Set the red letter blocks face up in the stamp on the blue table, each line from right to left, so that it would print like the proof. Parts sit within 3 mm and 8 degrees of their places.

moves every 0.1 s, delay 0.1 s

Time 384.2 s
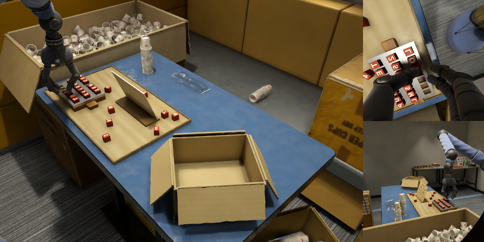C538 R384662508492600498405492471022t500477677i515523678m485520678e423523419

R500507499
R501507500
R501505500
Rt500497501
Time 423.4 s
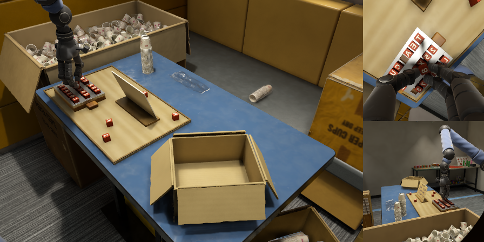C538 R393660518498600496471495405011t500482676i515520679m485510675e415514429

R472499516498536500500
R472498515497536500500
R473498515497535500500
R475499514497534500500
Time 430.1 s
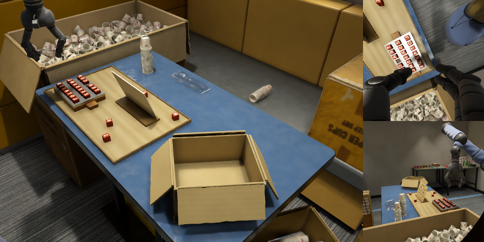C538 R374631518498600500402498478055t500461677i515538678m485538678e411507420

hold
hold
hold
hold
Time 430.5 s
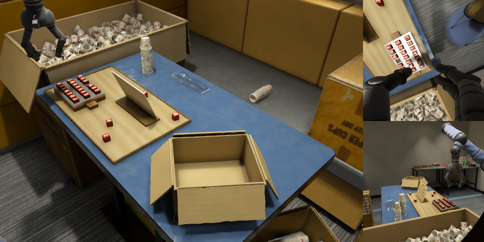C538 R374631519498600500402498478055t500461677i515538678m485538678e411507420

hold
hold
hold
hold
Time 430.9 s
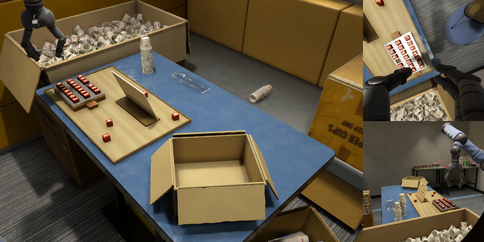C538 R374631519498600500402498478055t500461677i515538678m485538678e411507420

done
